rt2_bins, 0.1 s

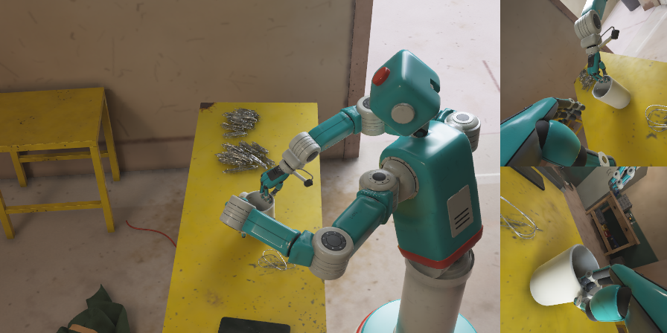R 380 210 600, 9 7 -99, 37 92 10, 0, tips 4 28 81, 17 33 81, 5 37 85, -7 28 37, -15 27 34. L 299 370 689, 13 -12 -98, -76 63 -18, 60, tips 10 4 82, 14 -66 83, 3 -66 82, -8 -66 80, -18 -65 69. Camera -598 1127 1857, 57 -50 -65, -67 -74 -2

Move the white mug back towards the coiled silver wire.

0 128 128 128 128 126 128 255 129 126 129 128 128 128 127 126 127 128 128 128 128 128 128 128 128 128 128 128 128 11 128 128 128 128 128 128 128 128 128 128 128 128 128 128 128
